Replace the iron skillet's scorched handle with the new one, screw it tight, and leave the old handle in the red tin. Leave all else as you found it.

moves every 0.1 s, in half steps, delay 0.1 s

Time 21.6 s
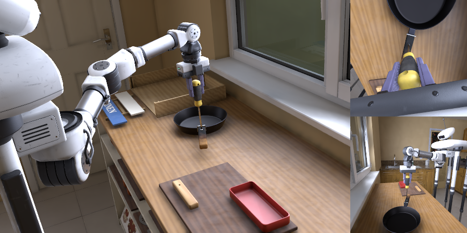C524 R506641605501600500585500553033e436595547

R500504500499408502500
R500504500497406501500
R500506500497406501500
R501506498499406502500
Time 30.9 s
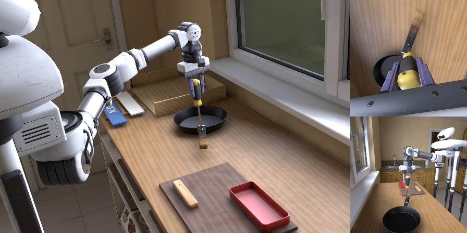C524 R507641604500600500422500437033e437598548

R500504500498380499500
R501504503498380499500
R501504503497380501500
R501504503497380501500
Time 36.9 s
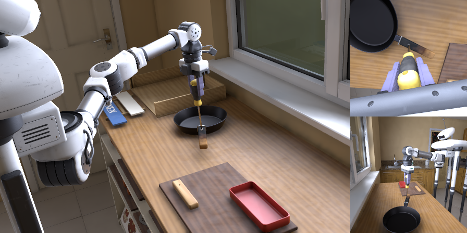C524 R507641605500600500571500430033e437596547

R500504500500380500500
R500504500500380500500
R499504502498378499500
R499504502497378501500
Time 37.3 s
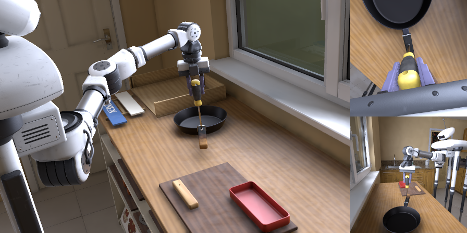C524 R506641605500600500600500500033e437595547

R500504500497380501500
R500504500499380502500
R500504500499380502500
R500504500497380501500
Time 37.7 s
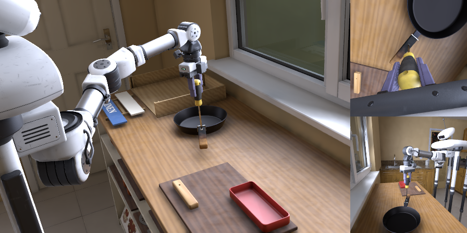C524 R506641605500600500562500579033e437594547

R500504500497380501500
R500504500497388501500e498500499
R500504500500430500500
R500504500500474500500
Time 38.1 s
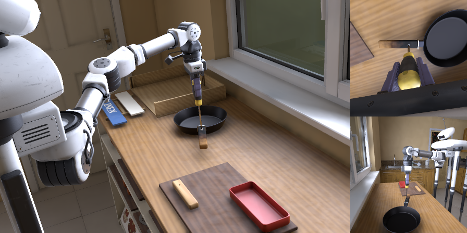C524 R506641604500600500473500596033e437593546

hold
hold
R500498500
R500492500500508500500
R500492500502550501500
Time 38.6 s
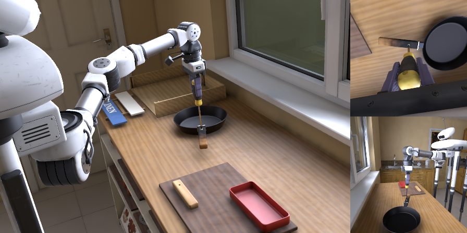C524 R506640604500600500469500595033e437593546

R500496500502594501500
R502498501502614501500
R501500503503618499500
R499500502503618499500
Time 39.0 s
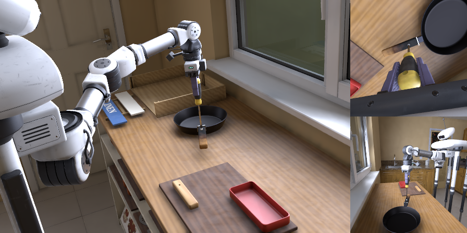C524 R506639605500600500527500596033e437593546

R499500502503618499500
R502498501502618501500
R502500501502618501500
R500500500503618499500
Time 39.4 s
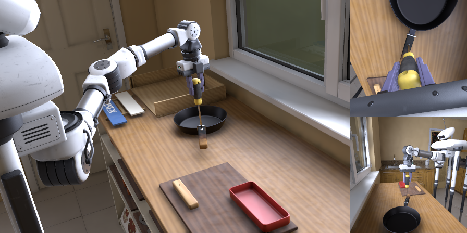C524 R506639605500600500592500539033e438594547

R500500500503618499500
R500500500503618499500
R503500499502620501500
R501498498502620501500
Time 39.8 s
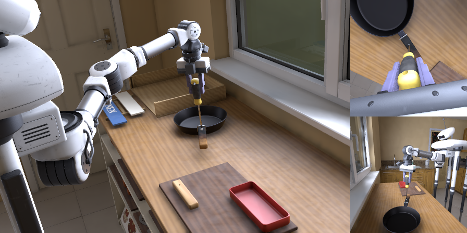C524 R507640605500600500593500463033e437596547

R501498498502618501500
R500500500503618499500
R500500500503618499500
R498500499502618501500
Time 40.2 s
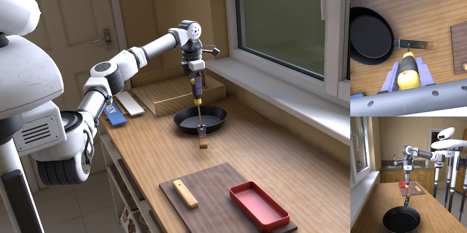C524 R507640605500600500518500402033e438596547

R498498499502618501500
R501500498502618501500
R501500498502620501500
R500502500502620501500
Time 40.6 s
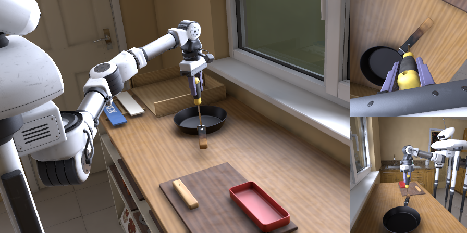C524 R507639605500600500434500424033e437597547

R498502499502610501500
R498506499500568500500
R500508500500516500500
R500508500500454500500
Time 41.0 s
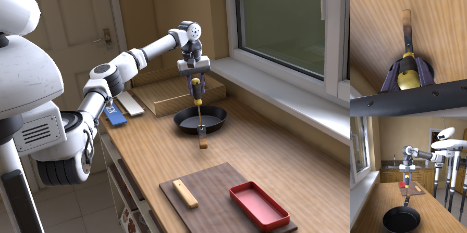C524 R507640604500600500401500489033e437598548

R502506501498406499500
R501504503498384499500
R502504501497380501500
R502504501497380501500
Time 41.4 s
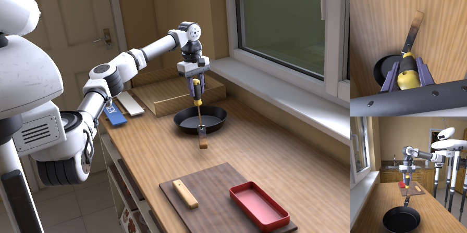C524 R507641604500600500422500437033e437598548

R501504503498380499500
R501504503498380499500
R501504503498378499500
R502504501500378500500
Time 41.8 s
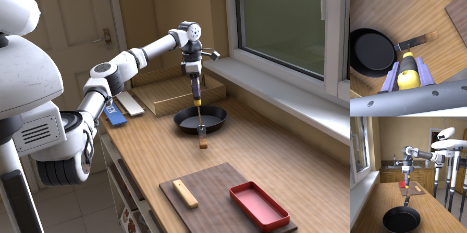C524 R507641605500600500489500401033e438597547

R500504500500380500500
R499504502498380499500
R499504502498380499500
R501504503498380499500
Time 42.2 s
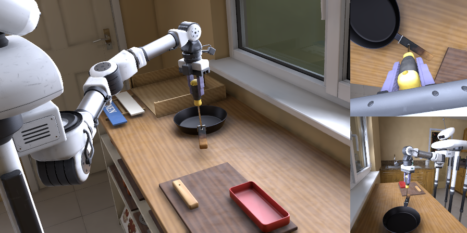C524 R506640605500600500578500438033e437596547

R502504501499380502500
R500504500499378502500
R500504500500378500500
R499504502498380499500
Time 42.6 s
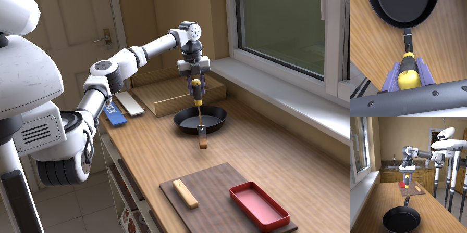C524 R507640605500600500597500523033e438595547

R500504500498380499500
R500504500499380502500
R500504500499380502500e498500499
R500504500497380501500
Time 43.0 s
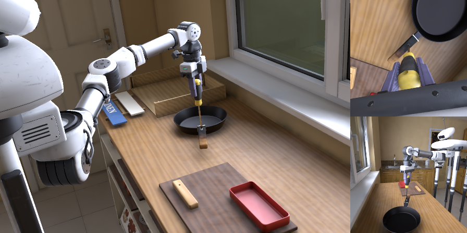C524 R506640605500600500543500590033e437593547

R500504500498388499500
R500504500500428500500
hold
R502504501500494500500
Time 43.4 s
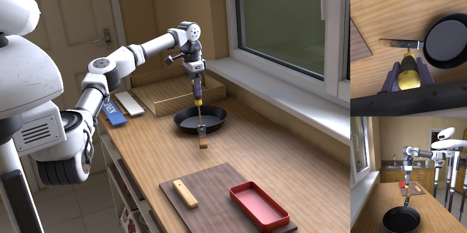C524 R506640604500600500471500596033e437593546

hold
hold
R500498500500500500500
R500494500500508500500
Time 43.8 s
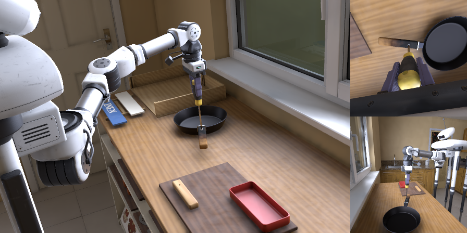C524 R506640604500600500468500595033e437593546

R500492500500546500500
R499494502502588501500
R499498502503608499500
R500500500503610499500
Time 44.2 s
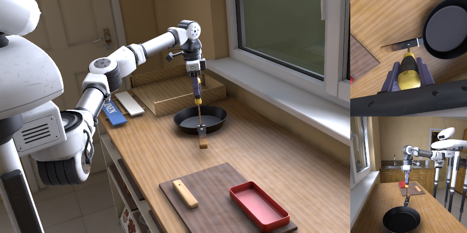C524 R506639605500600500513500599033e437593546

R500500500502610501500
R502500501502610501500
R502500501503612499500
R500500500503612499500
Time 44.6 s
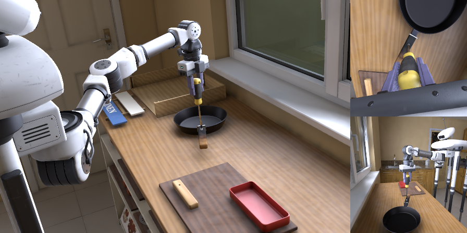C524 R506639605500600500582500557033e438594547

R499498502503610499500
R502500501502610501500
R502500501502612501500
R501500498502612501500
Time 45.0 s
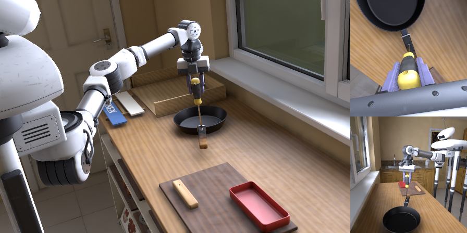C524 R507639605500600500597500476033e437595547

R500500500503610499500
R500500500503610499500
R500500500502612501500
R501502498502604501500
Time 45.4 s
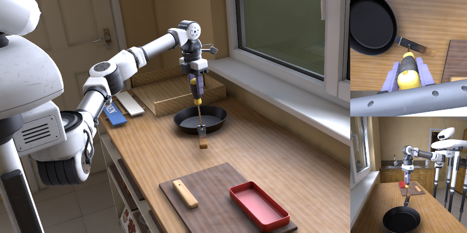C524 R507640605500600501547500412033e437596547

R501506498500564500500
R500510500500516500500
R500508500500458500500
R501508503498410499500
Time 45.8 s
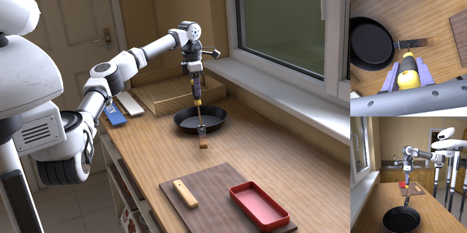C524 R507640605500600500515500401033e438597547

R501506503498390499500
R499506502498388499500
R499506502500388500500
R501506503498386499500
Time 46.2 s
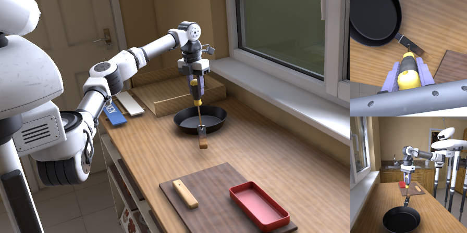C524 R506640605500600500582500442033e437596547

R501506503497386501500
R502506501499388502500
R500506500500388500500
R500506500498386499500
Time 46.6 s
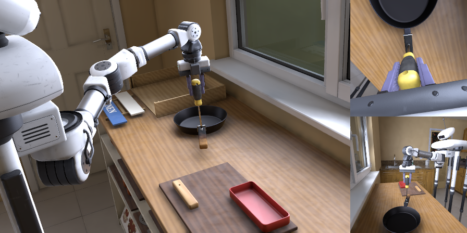C524 R507640605500600500597500522033e438595547

R499506502498386499500
R500504500497388501500
R500504500497388501500
R500504500497386501500
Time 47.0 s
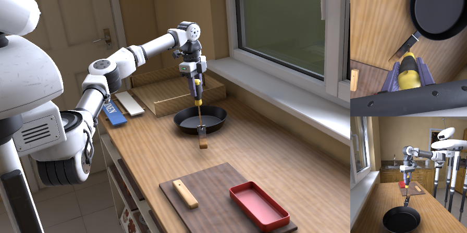C524 R506640605500600500548500588033e437594547

R501504498497386501500
R501504498499394502500
R500504500500434500500
R500504500500476500500
